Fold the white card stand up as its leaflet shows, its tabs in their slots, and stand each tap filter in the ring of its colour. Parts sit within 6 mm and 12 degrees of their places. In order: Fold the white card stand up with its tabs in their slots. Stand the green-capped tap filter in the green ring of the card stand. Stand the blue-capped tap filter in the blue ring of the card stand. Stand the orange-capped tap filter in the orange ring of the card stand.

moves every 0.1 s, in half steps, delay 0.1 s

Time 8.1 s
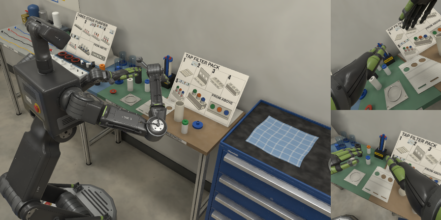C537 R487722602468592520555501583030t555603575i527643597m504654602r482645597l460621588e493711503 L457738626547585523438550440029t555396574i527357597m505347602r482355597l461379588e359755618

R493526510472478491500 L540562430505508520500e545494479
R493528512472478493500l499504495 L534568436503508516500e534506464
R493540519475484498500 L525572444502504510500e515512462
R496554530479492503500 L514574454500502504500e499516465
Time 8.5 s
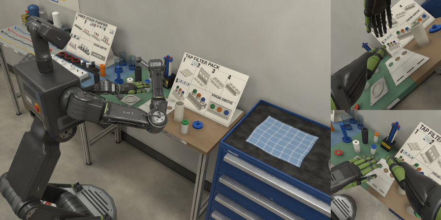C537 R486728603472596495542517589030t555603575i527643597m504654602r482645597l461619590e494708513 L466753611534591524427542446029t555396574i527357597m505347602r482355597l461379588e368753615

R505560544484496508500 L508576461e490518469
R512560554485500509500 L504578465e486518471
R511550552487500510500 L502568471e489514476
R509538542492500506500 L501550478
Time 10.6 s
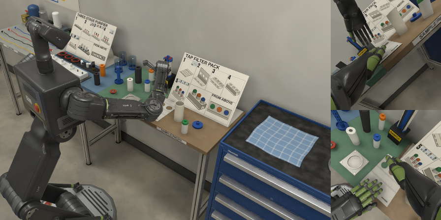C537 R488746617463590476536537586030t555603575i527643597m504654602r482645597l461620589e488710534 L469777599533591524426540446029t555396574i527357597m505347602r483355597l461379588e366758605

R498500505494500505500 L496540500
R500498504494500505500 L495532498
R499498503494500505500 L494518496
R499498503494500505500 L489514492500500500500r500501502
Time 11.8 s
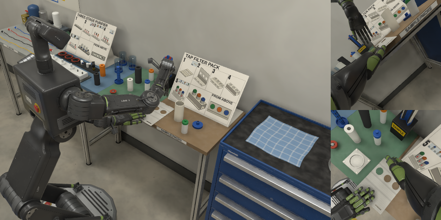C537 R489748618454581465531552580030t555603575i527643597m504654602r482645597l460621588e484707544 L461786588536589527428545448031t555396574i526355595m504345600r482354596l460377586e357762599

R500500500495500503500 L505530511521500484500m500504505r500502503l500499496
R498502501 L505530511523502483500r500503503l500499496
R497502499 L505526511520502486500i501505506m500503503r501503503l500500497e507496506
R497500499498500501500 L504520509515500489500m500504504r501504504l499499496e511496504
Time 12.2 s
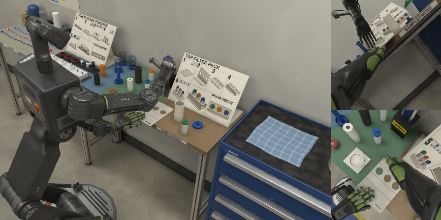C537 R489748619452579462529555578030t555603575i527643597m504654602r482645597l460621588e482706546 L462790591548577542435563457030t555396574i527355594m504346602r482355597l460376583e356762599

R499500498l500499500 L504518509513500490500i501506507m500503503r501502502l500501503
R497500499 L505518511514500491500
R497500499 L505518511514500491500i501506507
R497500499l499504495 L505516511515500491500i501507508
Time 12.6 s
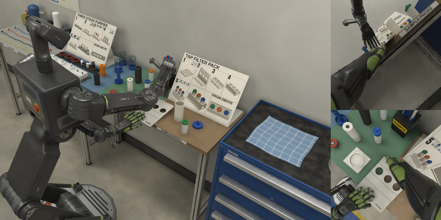C537 R489749618451578462529556578030t555603575i527643597m504654602r482645597l461619590e482706547 L465791593555566550442574466030t555396574i527355595m504347603r482355598l460376582e359762599

R499502498498500501500 L506516513516500492500m500502502
L507516515515498491500
R497498499498500501500 L510518517518498487500r501501501l501501502
R496496497499500503500 L511516519522500485500i501507508
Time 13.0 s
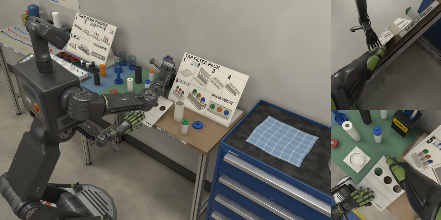C537 R489749618451578461529557577030t555603575i527643597m504654602r482645597l460620588e482706547 L466792596561554558450583476030t555396574i527355595m504347603r482356598l460376584e362761598

R494496496497500504500 L511514519521500488500r500501501l501502503
R495496494 L509512515516500492500m500501501
R496496497498500501500 L505510511i501507507
Lm501501501
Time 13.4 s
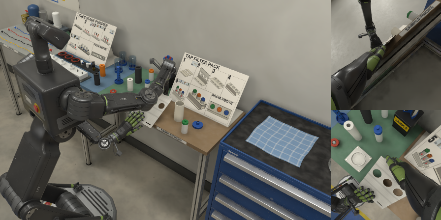C537 R488749617450577460528558576030t555603575i527643597m504654602r482645597l460621588e482706547 L469793599567536565461591489030t555396574i527355596m504347602r482355598l460376584e368759595

Rl500502497 Li501507507
Li501508508
Li501509509
hold
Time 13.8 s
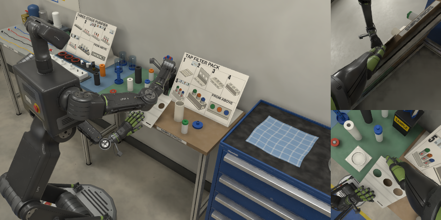C537 R488748617450576460528559576030t555603575i527643597m504654602r482645597l461621588e482705547 L469793599567535566461592490029t555396574i527356596m504347602r482356598l460376584e369759595

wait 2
Li501509509
R499500498
Lm501500500r501500500
Li501509510
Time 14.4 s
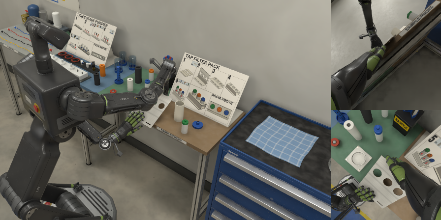C537 R488749617450576460528559576030t555603575i527643597m504654602r482645597l461621588e482705547 L469793599567535566461592490029t555396574i526356596m504347603r482356598l460376584e369759595

hold
Ll500503503
Lm500499500
R497496499498500501500
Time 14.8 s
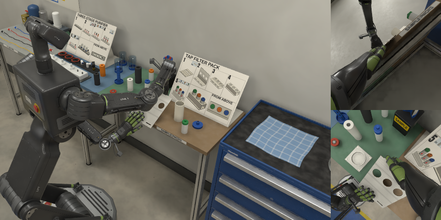C537 R488749617450576460528559576030t555603575i527643597m504654602r482645597l461621588e482706547 L469793599567535566462592490030t555396574i526356596m505347602r483355597l460377584e369759595

R491486491494502505500 Li502509509r499500500l501503503
R486478484492502506500 Lm499502502
R487474482 L497508504494498507500m499503503
R487474482 L496506500490498511500i502510510l501503504
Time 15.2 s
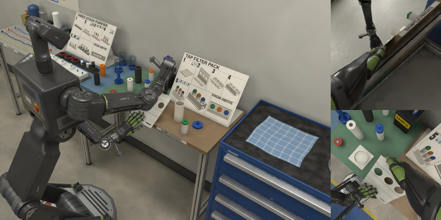C537 R486745615447573457527562573030t555604574i527643597m504654602r482645597l461621588e482705547 L469793599567535565461592490030t555396574i526356596m505347602r482355597l460377584e369759595

R485476483504500498500t500500501 L490506493482498517500m499500499l501504504
R484480485506500495500 L486504489473498523500i502510510
R483484482509500491500 L485502487469498528500l501503504
R481488478513500490500l499502497e521512450 L482500486469500528500
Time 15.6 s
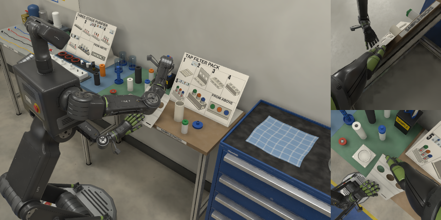C537 R484741611449576460529559576030t556604575i527643597m504654602r482645597l461621587e485706541 L467792596562550560452585478030t555396574i527356596m504346601r482355597l460378585e364761597

R477494473518500487500 L482500486467500529500i502511510r501501501e471506509
R471498467521500484500l499502497 L485498487465500529500r501502502
R467500462522500481500l500502496 L485496487465500529500m500501502r500502503l501503503
R465502457522500481500l500502496 L485496487466498531500i501511511m500502502r500502503
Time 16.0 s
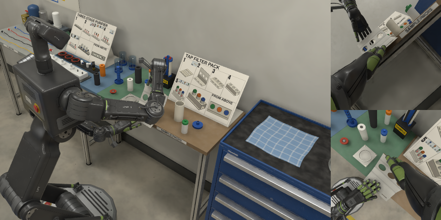C537 R479740606459587472535543583030t556604575i527643597m504654602r482645597l460622586e490710529 L463790592553571547440570462030t555396574i527357596m504345599r483354595l460378586e358762599

R461504454525500482500l500501496 L485492487466500531500i501511511m500502503r500503504l501503503
R460506452528500480500 L486492489468500530500m499503504r500503503l500502502
R461510454527500478500 L487496491474500525500i501510510
R462514456527500478500l500500501 L490500493481500520500m499504504r500503503l500501501
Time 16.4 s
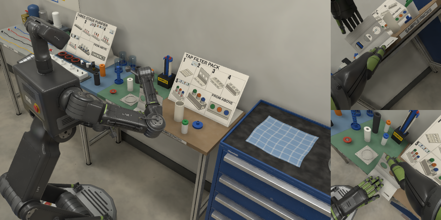C537 R472742597474596490540520589030t556604575i527644596m504654602r482645597l460623583e492715511 L461786588540587531430550449030t555396574i527357598m505345600r483354596l461379587e356763597

R464520460526500479500l500501500 L492506497486500513500r500503504l500501500
R469520466522500481500l500500501 Li500509509m499504505l500500499
R479514479517500485500l500499501
R495510498513498490500 Ll500499499
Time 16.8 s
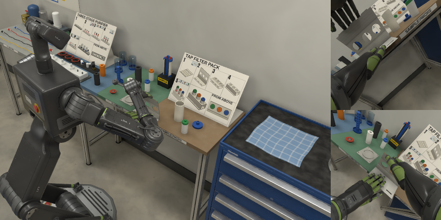C537 R466746589489599508542497591030t556604575i526644596m504654602r482645597l460624584e490719496 L460785587536590526428544447029t555396574i527358598m504346601r483355597l461379586e356763597

R513508523509498491500i501499501 Li500508508r499502502
R528510540509500491500l500500501 Lm499504504l500499500
R534516544513500490500 Ll500499500
R529526539515500489500e494514501 Li500508508m500503503r500502502
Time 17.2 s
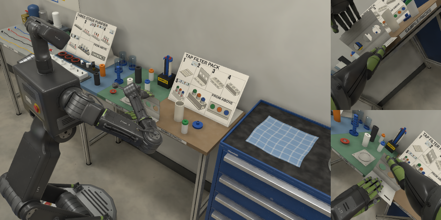C537 R470748595496599517541486590030t556604575i526644596m504654602r482645597l460623585e489722495 L460785587536590526428544447029t555396574i527357598m504346602r482355598l460378585e356763597

R519536526516500488500i501499502
R508542512516500486500i501498503
R502544504510500489500l500499501 Li500508507
R499546503506498495500i503497504m500499501l500497503 Li500507507
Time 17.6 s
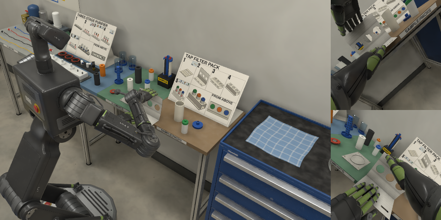C537 R475752601507595531538469587032t556604575i525647593m505654601r482646596l460625583e486726493 L460785587536590526428544447029t555396574i527357598m504346602r482355597l460377586e356763597

R507550510504496498500r500498502
R513550514500494500500i503496505l500497504
R514542511499492503500r500499502l500498503
R510536502500490504500i503496505r500500501
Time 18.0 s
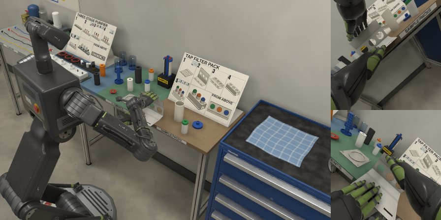C537 R478760603509593535535464587031t556604575i526646594m505653602r482644598l460623585e483730491 L460785587536590526428544447029t555396574i527357597m504346602r482355597l460377586e356763597

R505532497499488503500i503497503r500501500l499498502 Lm499504504
R504536494497490504500r500499501l499499501
R505540496494490507500i502496504 L496510500496500506500
R507546497493490510500i502494506l499498502
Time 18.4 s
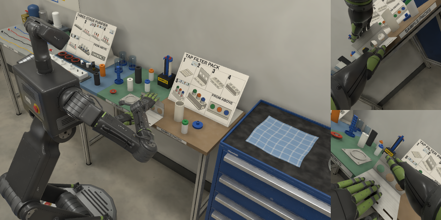C537 R479763604507592540528460587030t556604575i527645595m505653602r483649593l460623585e483729489 L460785587536590526428544447029t555396574i527357597m504346601r482355597l460377586e356763597

R507550497492492511500r499495506 Li500507507m500504504
R510558498490492511500r498494506
R518556509493492510500i502494505r497494506 L496512500
R521542517498492505500i500496504r497499499l500501499 Lm500504505
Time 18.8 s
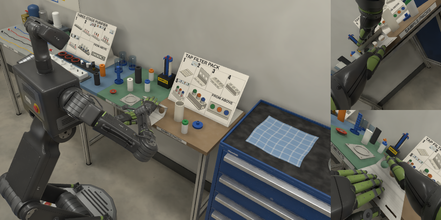C537 R482770604501592539523462590028t556604575i529641599m505653602r483643600l460621587e484727488 L460785587535590525427544447029t555396574i527357597m504347602r482355597l460377586e356763597

R513544509i499496504r498501497 Li499506506m500505505
R502546499495500504500r498502495
R488544484492500506500i499496504 Lm500504505
R479534474490500507500i499496504r499501495 Lm500505506
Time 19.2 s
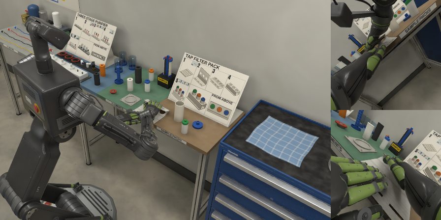C537 R484778606498593538521463591029t556604575i528642598m505653602r481643599l460623585e484728491 L460785587536590525428544447029t555396574i527357597m504347602r482355597l460377586e356763597

R479520474488502508500r500501496l501500500
R483506483486502509500i500496504r501504494l501500500 Lm500504505
R488500488485504509500i500496505r501500500 Li500505506
R495492498483504510500r502499503e517476518 L496512502
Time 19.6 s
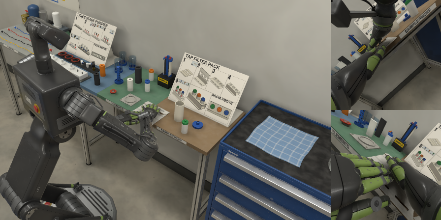C537 R480781602494595532524470593030t556604575i527643597m504655600r481646593l460624583e484728490 L460785587536590526428544447029t555396574i526357597m504346602r482355597l460377586e356763597

R511478519481504511500i500496505m500498503r501498505 L501510506m500505505
R526464541478506510500i500497503m500497503r501499504l501498502 L506510513i500505505e512494512
R535450556475510512500i500500501l500499501 L514512525i500505506
R534444559473510513500m499500500 L521512535i500504504m500504503
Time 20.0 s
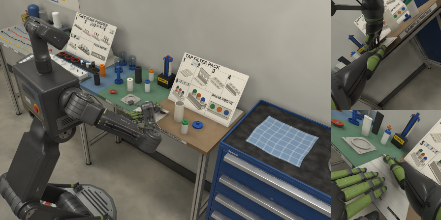C537 R483775607488597520530484594028t556604575i527640600m505653603r482645597l461622585e488723497 L461785588536590526428544447029t555396574i527357598m504347603r482356598l460377586e357763598

R529442553471510514500m500501499 L525512539
R522444543469510514500i500502497l500501500 L525510539i499505504
R516448534467508515500 L521512535m500505505
R510454526468506517500i500503496 L514512525i499504503
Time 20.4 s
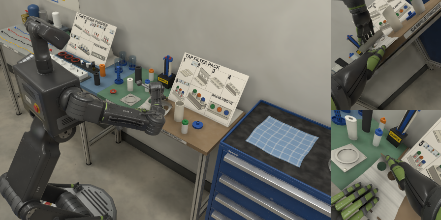C537 R489763616477597499537509592028t556604575i527641600m504653602r482645597l460623585e491714516 L467785595536589526428545448028t555396574i527358599m504348603r482356598l460377586e360761601

R503462516468504517500i500503497l500500499 L505512515i499504502
R500472509472504515500l500499500 Li499503502m500504505
R497484504485502509500i500503497 Li499504502r500500501
Ri500502497 Li499504502
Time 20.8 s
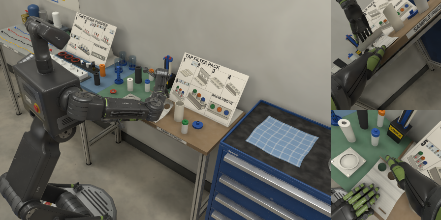C537 R490756619465591480537533586029t556604575i527643597m504653602r482645597l461622585e490707531 L469785598536590526427544448028t555396574i527357597m505347602r482356598l460377586e362760602

Lm499503504r500501501
Rl500501500 Li499502502r500504504
Ri500501498 Li498503504r500501501
Ri500501498 Li499500500
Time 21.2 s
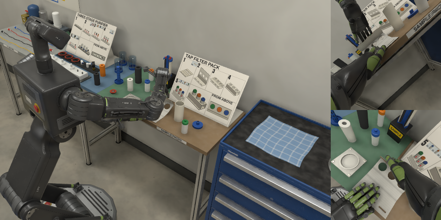C537 R490756618465591479537534586029t556604575i527643598m504653602r482645597l460623585e490707532 L468785598536590526427544447029t555396574i527358596m505347602r482356598l460377586e362760602

R497502499496500502500i500502497 Li499501502
R492508493490500507500i500502497l499501498 Lr500501499
R487508486485498511500 L496510502i499501502m499503504
R487498486487498510500l499501499 Li499503504r500501499
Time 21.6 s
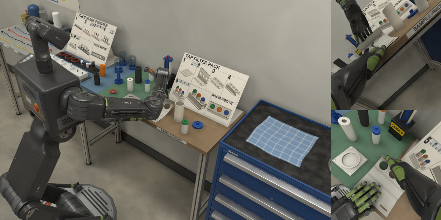C537 R489757617462589475536539585028t556604575i527641600m504653602r482645597l460623585e489707533 L468785598536590526427544447029t555396574i527357596m505346602r482355598l460377586e362760602

R487486486490500507500l500499501 Lm499502503r500501499
R483478482 Li499504505m499503503r500505503
R477472473500500500500i501501498 Li499505506m499504504r500501498
R469472462507500492500e522490443 Lm499503503r500503500
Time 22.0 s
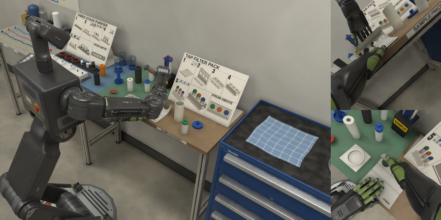C537 R486754614458586471534545583029t556604575i526644597m504653602r482645597l460623585e489706533 L468785598536590526427544447029t555396574i527357597m504346602r482355598l460377586e362760602

R461482450516498486500i501501498 Li499504504m500504504r500501499
R455498446524498480500 Lm500502502r500500498
R455514446527500478500i500500499 Li499503504r500498497
R461528454527500478500i500500498 Lm500502501r500499501
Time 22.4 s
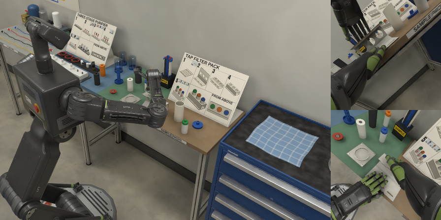C537 R478751604470594484538527588030t556604575i527644597m504653602r482645597l460623585e494705517 L469785598536590526427544447029t555396574i526357597m504347603r482357596l460377586e362760602

R471536467527500478500i500500498 Li500503504m500502501
R479542479529500478500i500501497 Lm500503502r500501504
R484542485526500479500i500502496 Li500503503m500501499
R490532493517500485500i499502495 Li500502502m500500498r500500501
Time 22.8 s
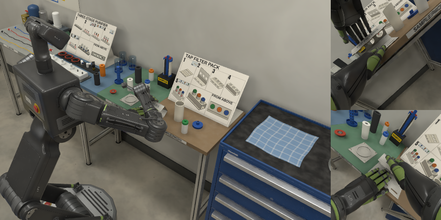C537 R474758599487599506541500591030t556604575i527644596m504653602r482645597l460623585e493711501 L468785597536590526427544447029t555396574i526357598m504347602r482355597l460377586e362760602

R495520498509500491500i500503494 L495506504i500503503m500499497
R498510501505500496500i500503494 L495490504i500502502m500500498
R498504501i500503493 L496476502496500506500i500503503m500499497
Ri500503493l501499502 L495474498m500498495
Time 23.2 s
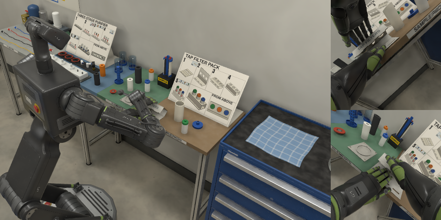C537 R474762598493599514541490591031t556604575i527646594m504653602r482645597l460624584e492715497 L468784598534591525427542447028t555396574i527358598m504347603r482355598l460377586e362760602

Ri500501497 L488478484497502504500i500499499m500496495e502498504
Ri500498503 L470486450497506504500i500498498e491504491
Ri499494509l500498502 L457494427497508504500i500498497m500501502e482510475
Ri500495507l500498502 L461504436497506504500e481512474
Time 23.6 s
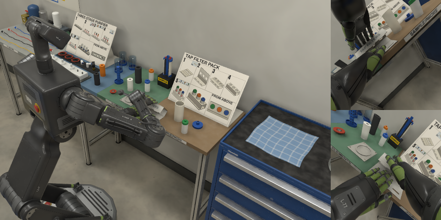C537 R474762598494599514541490591031t556604575i527647591m504653602r482645597l460624584e492715497 L464781590533592522424539448030t555396574i527358598m504344598r482355598l460377586e362760602

Rl500498502 L476510463i500499499e488508484
Ri500501500l500498502 L489522485498502501500
Ri500501500l500498502 L496530497
Ri500499501l500498502 L498520501
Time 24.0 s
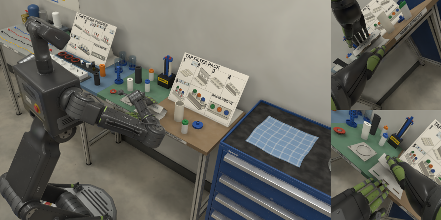C537 R474762598493599514541490591030t556604575i527645595m504653602r482645597l460623585e492715497 L460784583532592521422538450030t555396574i527356597m504345601r482355597l460377586e358762598

Lm500502502r500501501
hold
Lm500504504
Lm500505505r500503503
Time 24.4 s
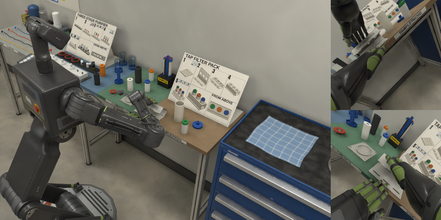C537 R473762598493599514541490591029t556604575i527643596m504653602r482645597l460622586e492715497 L460785583533592521423539450031t555396574i527356597m504343598r482353595l460377586e357763598

Lm501505506r500504504
R497500499 Lm501504505r500504505
R493502494500500500500 L496504502m501506507r500503504
R486504489504500498500 Lm501505506
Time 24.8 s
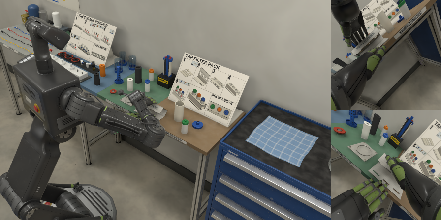C537 R473762598493599514541490591029t556604575i527643596m504653602r482645597l460622586e492715497 L460785583533592521423539450031t555396574i527356597m504344598r482353595l460377586e357763598

R483510482505500496500i500499501 Lr500504505
R479514479506500495500i500500501 Lm500505506r500505505
R479516479506500495500l500500501 Lm500506507
R482514480506500495500 Lm500506507r500505505
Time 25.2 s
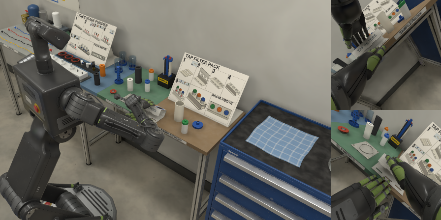C537 R470764594497598518540485590030t556604575i527644596m504653602r482645597l460622585e490717493 L460785583533592521423540450031t555396574i527356597m504344599r482354596l460377586e357763598

R484512485505500496500i500499501 Lm500507508
R489508492l501499501 Lr500504505
R494504496l501500500 Lm501508509
R496500497500498500500
